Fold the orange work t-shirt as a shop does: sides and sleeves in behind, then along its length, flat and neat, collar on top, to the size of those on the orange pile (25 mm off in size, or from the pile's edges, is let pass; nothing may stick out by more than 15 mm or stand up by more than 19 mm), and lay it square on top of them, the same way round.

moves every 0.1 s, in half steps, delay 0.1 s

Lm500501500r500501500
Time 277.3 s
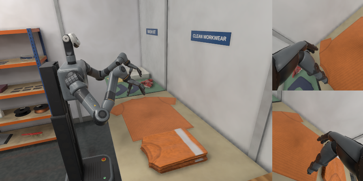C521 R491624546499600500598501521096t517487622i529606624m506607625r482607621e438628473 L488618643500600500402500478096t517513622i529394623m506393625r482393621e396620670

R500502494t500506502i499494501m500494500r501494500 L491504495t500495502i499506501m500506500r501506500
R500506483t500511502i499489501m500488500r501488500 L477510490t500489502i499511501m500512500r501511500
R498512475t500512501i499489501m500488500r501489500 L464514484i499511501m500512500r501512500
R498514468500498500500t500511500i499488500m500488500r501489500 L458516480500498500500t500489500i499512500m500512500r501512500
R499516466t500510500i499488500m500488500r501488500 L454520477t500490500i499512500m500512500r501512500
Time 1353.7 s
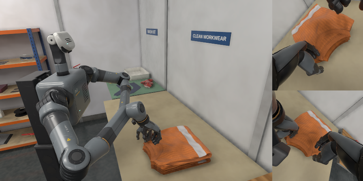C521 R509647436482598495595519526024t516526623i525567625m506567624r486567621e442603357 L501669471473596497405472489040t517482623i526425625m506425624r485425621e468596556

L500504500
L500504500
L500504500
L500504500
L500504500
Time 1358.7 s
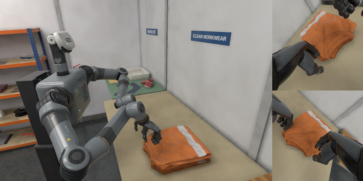C521 R509647436482598495595519526024t516526623i525567625m506567624r486567621e442603357 L498657479479598498403479492040t517482623i526425624m506425624r485425621e464590565

L496470523502502495500
L497472525500502496500
L497474525
L494478524501502497500
L496482523501502497500
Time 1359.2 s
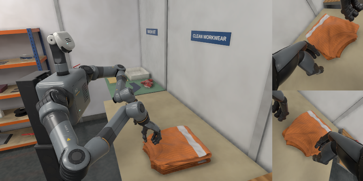C521 R509647436482598495595519526024t516526623i525567625m506567624r486567621e442603357 L498649486483599499402483493040t517482623i526425624m506425624r485425621e460584572

L497484520501502497500
L496488517501502497500
L497494510
hold
hold
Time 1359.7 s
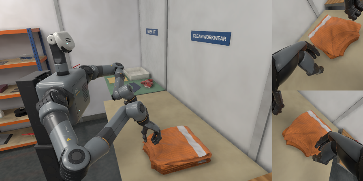C521 R509646436482598495595519526024t516526623i525567625m506567624r486567621e442603357 L497646490485599500401485495040t517482623i526425624m506425624r485425621e456581576

B501500500
B509500500
B524500500
L507502501 B538500500
B547500499
B550500499
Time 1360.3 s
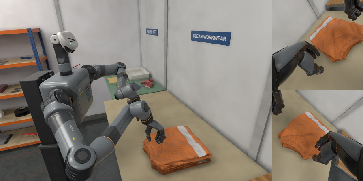C521 R516646435483598495595518527024t516526623i525567625m506567624r486567621e452603357 L505645490486599501401486495040t517482623i526425624m506425624r485425621e465581576

B547500499
B536500499
B520500500
hold
L489494500499500498500
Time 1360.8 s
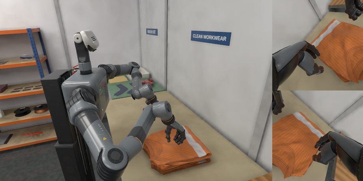C521 R540647435481598495594520526024t516526623i525567625m506567624r486567621e473603356 L529647489484599501401484495040t517482623i526425624m506425624r485425621e487581576

hold
hold
hold
R509502496t500497500i500503500m500503500r500503500
R511500491502500499500t500492500i501508500m500509500r499508500
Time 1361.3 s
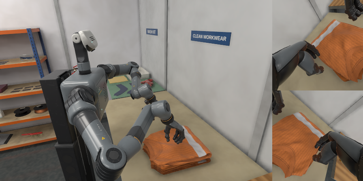C521 R539647435482598495595519526025t516526623i525567625m506567624r486567621e473603356 L528646489485599500401485495040t517482623i526425624m506425624r485425621e486581576

R514498486504502499500t500487500i501513500m500514500r499512500
R516500485504502499500t500484500i502516500m500516500r499513500
R520504485503502497500t500482500i502517500m500517500r499515500
R524506484503502497500t500482500i502517500m500517500r498518500
R523506482504502499500t501483499i501514500m500517500r498519500
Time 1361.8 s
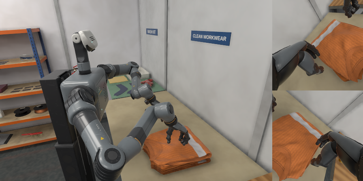C521 R544647431484599498595516526068t516505624i527589625m506589625r484587622e471602355 L527646489485599500401485495040t517482623i526425624m506425624r485425621e486581576

R523506482504502499500t501487499i501509500m500513500r499512499
R525506481506502498500i501507499r499508499
R527510481506502498500
R527514481505502496500
R527514481505502496500
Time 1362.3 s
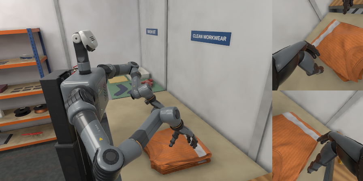C521 R550649426485599502596514524096t517489623i529604624m506605625r482604621e470602355 L527646489485599500401485495040t517482623i526425624m506425624r485425621e486581576

R525516481506502498500
R526520483506502498500
R524524484505502496500
R524526484505504496500
R523530487505504496500
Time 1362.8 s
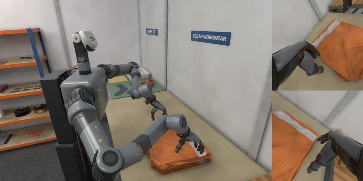C521 R557654422488599507597510523096t517489623i529605624m506605625r482605621e470604355 L527646489485599500401485495040t517482623i526425624m506425624r485425621e486581576

R520530490506502498500
R516532491506502498500
R514534492505502496500
R512536493503502497500
R511534496503502497500
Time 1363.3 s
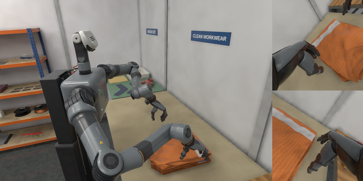C521 R563663419490599512597507521096t517489623i529605624m506605625r482605621e469608357 L527646489485599500401485495040t517482623i526425624m506425624r485425621e486581576

R508534499506502498500
R506534498506504498500
R504532499505504496500
R504530500505502496500
R503530501
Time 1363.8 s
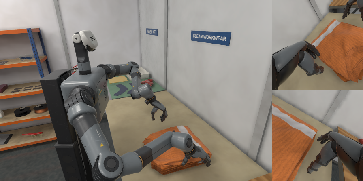C521 R565673418494598517598503519096t517489623i529605624m506605625r482605621e467613360 L527646489485599500401485495040t517482623i526425624m506425624r485425621e486581576

R501528502504502499500
R501524504
R501522502504502499500
R499520503
R499518503501502497500
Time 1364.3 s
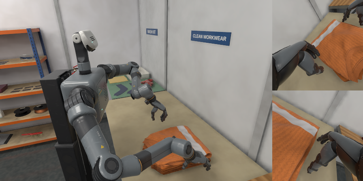C521 R565680419495598520598502518096t517489623i529605624m506605625r482605621e467616362 L527646489485599500401485495040t517482623i526425624m506425624r485425621e486581576

R499512503
hold
hold
hold
R500498504502500499500
R497496508
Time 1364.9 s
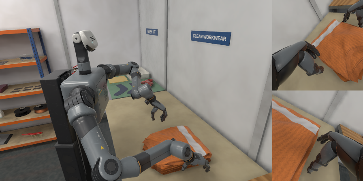C521 R565682419496598520599500517096t517489623i529605624m506605625r482605621e466618363 L527646489485599500401485495040t517482623i526425624m506425624r485425621e486581576

R497496510
R497498510
R498500512e504498500
R496500512
R497500510
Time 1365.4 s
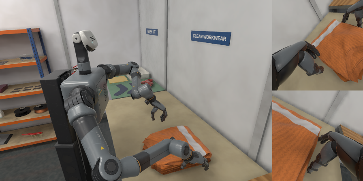C521 R565682422496598521599500517096t517489623i529605624m506605625r482605621e466618363 L527646489485599500401485495040t517482623i526425624m506425624r485425621e486581576

R497500510
R497500510
R496500510
R495500509
R493498509
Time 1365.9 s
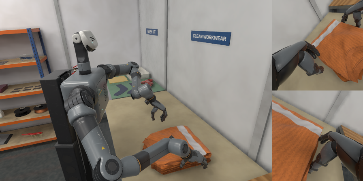C521 R564682424496598521599500517096t517489623i529605624m506605625r482605621e466619364 L527646489485599500401485495040t517482623i526425624m506425624r485425621e486581576

R493498509
R493500509
R493500509t500499500
R492500507i500499500
R494500507
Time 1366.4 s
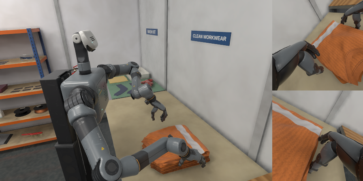C521 R562682427497598521599500517096t517489622i529605624m506605625r482605621e465620364 L527646489485599500401485495040t517482623i526425624m506425624r485425621e486581576

hold
hold
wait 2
Rt500501500
R498500501t500504501i499494502m500498500r500497500
R500500496503498501500t500510502i499488502m500493500r501492500
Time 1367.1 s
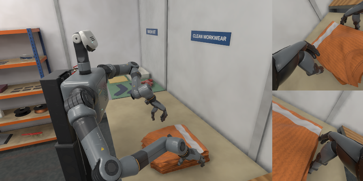C521 R562682427496598521599500517096t517489622i529605624m506605625r482605621e465620364 L527646489485599500401485495040t517482623i526425624m506425624r485425621e486581576

R502500488t500513501i499485501m500488500r501487500
R504498483503496503500m500488500r501487500
R505496481504496505500i499492499m500488500r501488500
R506496478504496505500i499490500m500488500r501488500
R507494475506496504500t500503498i499488500m500488500r501488500
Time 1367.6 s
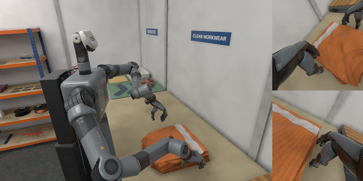C521 R562681424493597524598502520067t517503625i527587625m506588625r484586621e466618362 L527646489485599500401485495040t517482623i526425624m506425624r485425621e486581576

R507490475506496504500t500509500i499494500m500489500r500495500
R506488478506496504500t500512500i500495500m500495500r500495500
R506486478506496504500t500512500i500497500m500497500
R506482478507496506500t500502500i500496500m500498500
R506482478507496506500t500499500i500499500m500499500
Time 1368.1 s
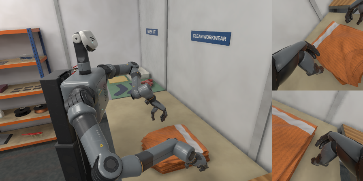C521 R564678418489595529597504524043t517516624i526576625m506576625r485576621e467613359 L527646489485599500401485495040t517482623i526425624m506425624r485425621e486581576

R507480480508494503500t500499500
R506478483506494504500t500506499i500498499m500499499
R506478483507496506500t500502500i500501500m500500499e510476492
R505480485507496506500t500502500i500499500m500499500
R506480487506496504500t500501500i500501500m500501500
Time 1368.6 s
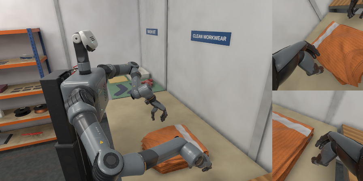C521 R566672412482592535596507528041t517517624i526574625m506575624r485576621e470606356 L527646489485599500401485495040t517482623i526425624m506425624r485425621e486581576

R504480490506496504500m500500501
R504480490505496502500i500501500
R503484492503496503500
R501488493503498503500
R501492497
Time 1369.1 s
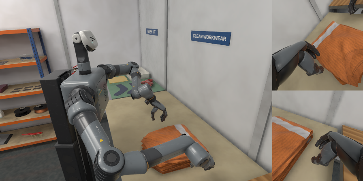C521 R567668410479590539594508532040t517518623i526575625m506575625r485576621e471604356 L527646489485599500401485495040t517482623i526425624m506425624r485425621e486581576

hold
R500498500
hold
Rt500498500i500502500m500503499r500502500
R498502501t500492500i501508500m500508499r499507500 L506500498
R497504503502502499500t500487500i501513500m500513500r499513500 L513500495499500498500
R497508503t500483500i502516500m500516500r499516500 L519500493
